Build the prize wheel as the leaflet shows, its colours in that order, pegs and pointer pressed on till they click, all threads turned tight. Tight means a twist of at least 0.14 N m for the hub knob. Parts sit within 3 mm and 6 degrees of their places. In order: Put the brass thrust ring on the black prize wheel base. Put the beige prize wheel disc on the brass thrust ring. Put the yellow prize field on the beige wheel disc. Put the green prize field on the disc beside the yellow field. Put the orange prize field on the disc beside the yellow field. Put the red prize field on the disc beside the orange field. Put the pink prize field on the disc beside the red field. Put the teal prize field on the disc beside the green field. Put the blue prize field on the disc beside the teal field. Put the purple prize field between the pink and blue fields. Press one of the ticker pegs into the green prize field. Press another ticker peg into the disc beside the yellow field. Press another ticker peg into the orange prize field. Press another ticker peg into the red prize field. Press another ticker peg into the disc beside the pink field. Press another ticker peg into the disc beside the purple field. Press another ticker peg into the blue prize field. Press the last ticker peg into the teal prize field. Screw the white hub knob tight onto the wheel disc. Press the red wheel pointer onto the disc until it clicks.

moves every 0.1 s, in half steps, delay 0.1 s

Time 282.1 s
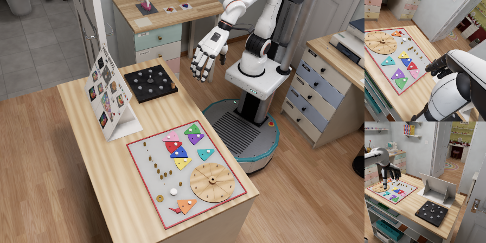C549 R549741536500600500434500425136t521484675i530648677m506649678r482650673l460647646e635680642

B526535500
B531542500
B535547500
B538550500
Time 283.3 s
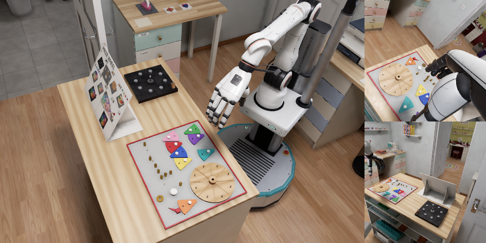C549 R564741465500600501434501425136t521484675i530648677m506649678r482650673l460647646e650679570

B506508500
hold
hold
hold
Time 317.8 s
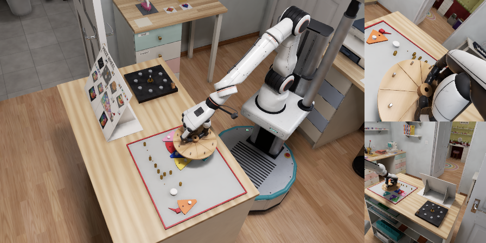C549 R528792474498600498410497456015t524540654i525589656m509564589r486561579l469559572e630679548

R452498601
R452498599
R452498601
R452498599
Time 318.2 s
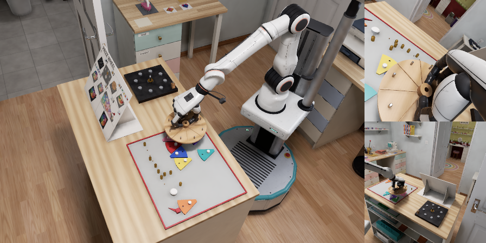C549 R518791496498600498410497457015t524540654i525589656m509564589r486561579l469559572e630679551

R452498599
R454498600
R454498600
R455500598
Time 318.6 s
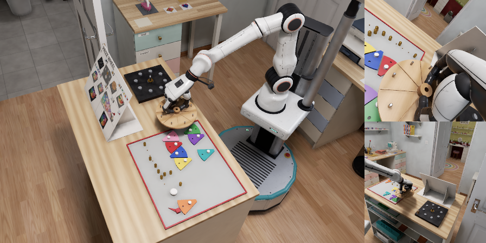C549 R507791518498600497410497456015t524540654i525589657m509564589r486561579l469559572e625679553

R452498599
R454498600
R455498598
R455498598t503513496
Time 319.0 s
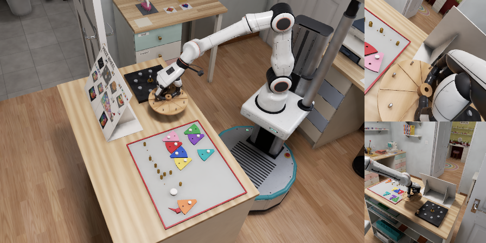C549 R495791542498600498410497456015t524540654i525589657m509564589r486561579l469559572e614682558

R455500596
R454498600
R455498598
R455498598
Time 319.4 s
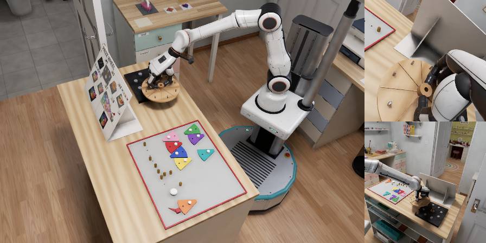C549 R485791561498600498410497456015t525540655i525589657m509564589r486561579l469559572e606685563

R455498598
R458498590
R462500581
R472512558
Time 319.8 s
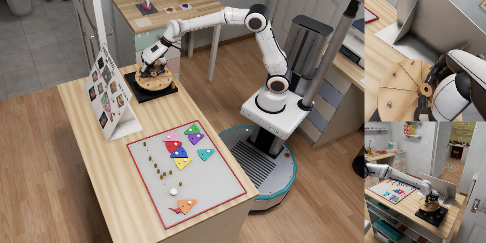C549 R475792582498600498410497456015t525540655i525589657m509564589r486561579l469559572e595692571

R486522534
R496516513
hold
hold
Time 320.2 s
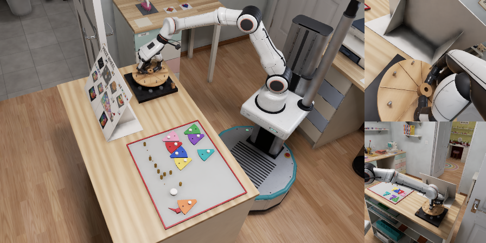C549 R471795592498600498410497456015t525540655i525589657m509564589r486561579l469559572e589696576

R503498496502500502500
hold
hold
hold
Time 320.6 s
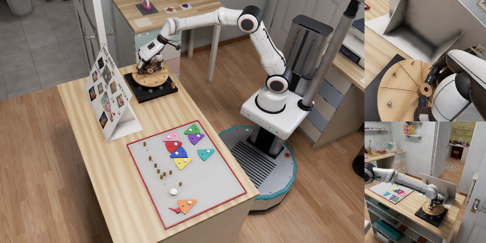C549 R471795591497600498410497456015t525540655i525589657m509564589r486561579l469559572e590696576

hold
R502496498
R505496497
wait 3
R500500500498500498500
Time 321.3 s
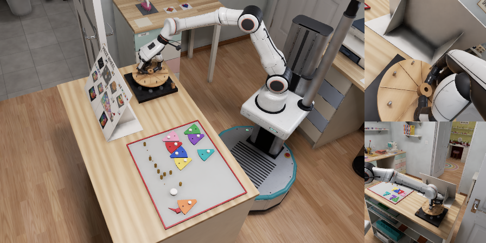C549 R471795591497600499410496456015t525540655i525589657m509564589r486561579l469559572e590696575

R500504500497500495500
R498508500495502495500
R500508500497502495500
R500508500498500498500
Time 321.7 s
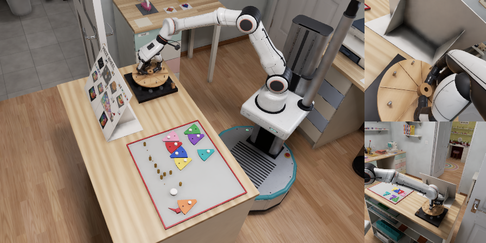C549 R470797591500600496410498457015t525540655i525589657m509564589r486561579l469559572e588698576

R502508500
R502508500
R502508498
R500506498
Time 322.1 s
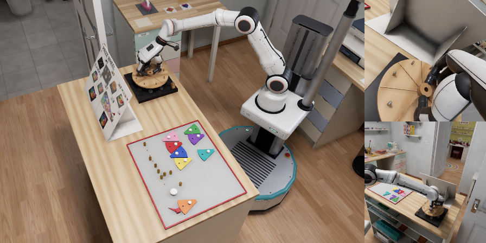C549 R470799591501600495410499457015t525540655i525589657m509564589r486561579l469559572e587698577

R500504500
R502502500
R502504500
R502506498
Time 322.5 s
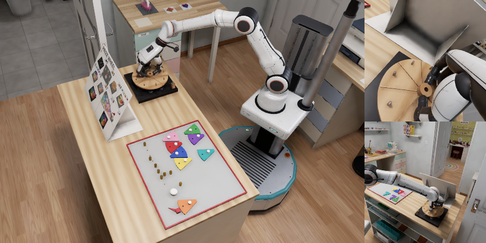C549 R470801591501600495410499457015t525540655i525589657m509564589r486561579l469559572e586699577

R502508498
R502508498
R502508500
R502508500
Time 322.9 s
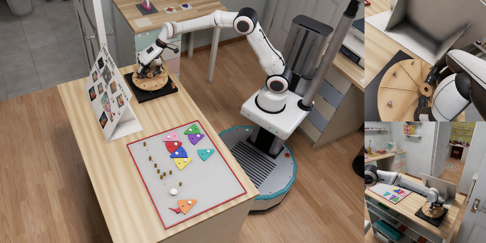C549 R470803591501600495410499457015t525540655i525589657m509564589r486561579l469559572e586700577

R502508500
R502508498
R502506498
R502504498
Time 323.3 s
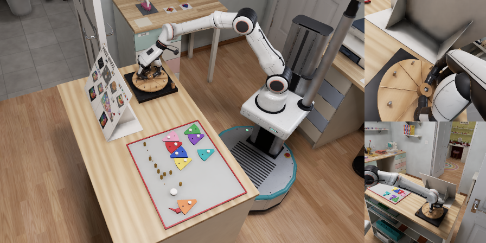C549 R470806591501600495410499457015t525540655i525589657m509564589r486561579l469559572e585700578

R502502500
hold
hold
Rt500511496i501490496
R502496498t500505498i501495498
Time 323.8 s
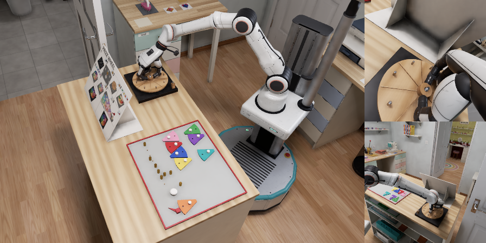C549 R470807591501600495410499457015t525540655i525589657m509564589r486561579l469559572e585700578

Rt500499500i501500500
Ri500501500
Rt500498500i500502500
R502494498t500498500i499502500
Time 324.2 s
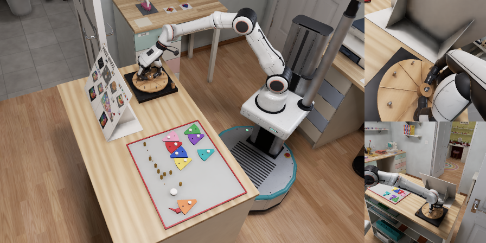C549 R470806591501600495410499457018t525538655i525591657m509564589r486561579l469559572e585700578

R503480494500502500500t500497500i500503499
R507466483500504500500
R518472452502508500500t500500499i500503500m500499505r500499502l500499502
R530490420502514500500t499502500i499502500m500498510r500497509l501497508
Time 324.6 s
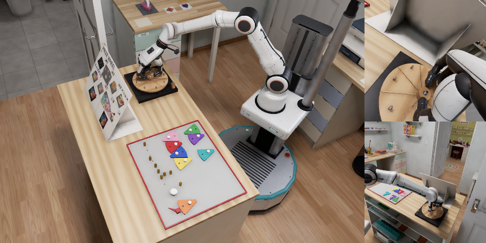C549 R471802588500600495409498459022t525535655i525594656m509564589r486561580l469559572e587698576

R537498403502518500500m500497511r500499507l500499506
R539498401502518500500m500499510r500499504l500499504
R540498399500516500500m500500506r500500503l501498504
R540498397500516500500m500501504l501498504
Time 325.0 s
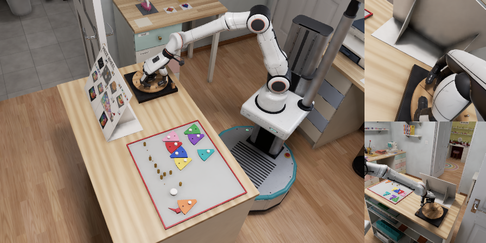C549 R480801565499600496404498473020t524537655i524596656m509561603r486559587l469556579e600688564

R538498401500516500500r500501504l501498504
R537498403500516500500r500500503l501500502
R532498418500514500500m500500501r500500503l501500502
R526496429500510500500
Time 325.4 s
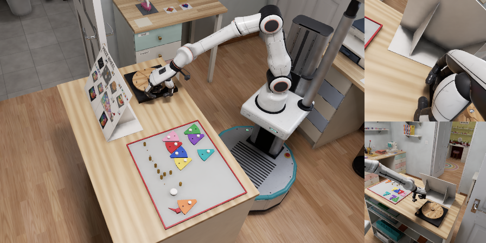C549 R487802546498600497401498484020t524537655i524596656m509562605r486559591l470555583e607684557

R523498435500510500500r500499502l500501501
R525500437500510500500
R523498439500510500500
R522498441500510498500
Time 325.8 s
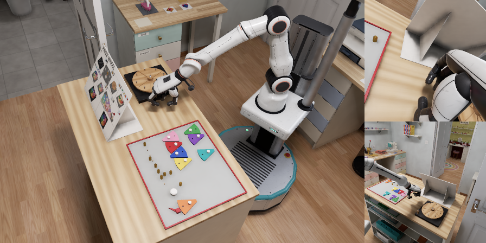C549 R492802533497600498400497492020t524537655i524596656m509561605r486558594l470556584e612682553

R524500441500510498500
R525500435500512500500
R526498429500512500500
R530498422500512500500
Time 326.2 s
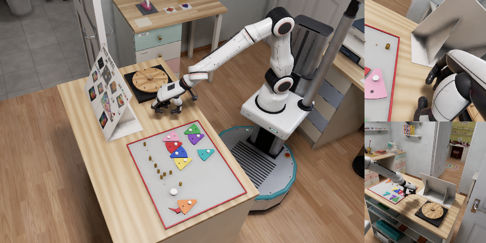C549 R498801517497600499400498502020t524537655i524596656m509561605r486558594l470556585e615682548

R536500411500516500500
R537500403500516500500
R538500399500516498500
R540500397500518498500
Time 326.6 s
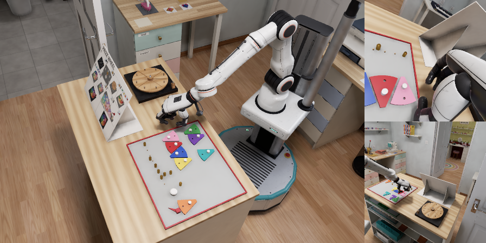C549 R506801496497600500401497514020t524537655i524596656m509561605r486558594l470556585e616682541

R539500401500516498500
R538500401500516498500
R537502403500516498500
R537506405500516498500
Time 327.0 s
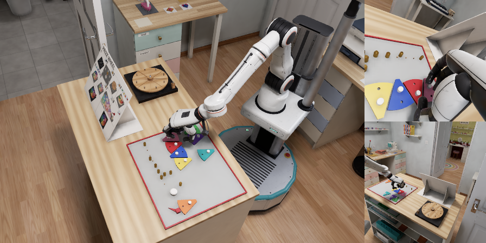C549 R513801477497600501404497526020t524538655i524596656m509561605r486558594l470556585e614684534

R536512411498516498500
R529522428498514498500
R517534460500512500500
R507534485500508500500
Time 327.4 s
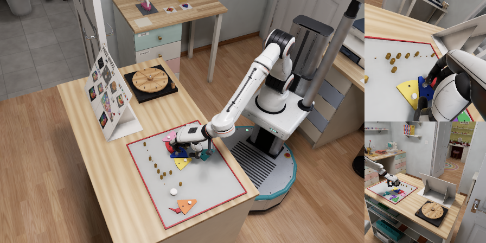C549 R520805459497600502408496538020t524537655i524596656m509561605r486558594l470556585e611690521

R500518498
R500502502
hold
hold
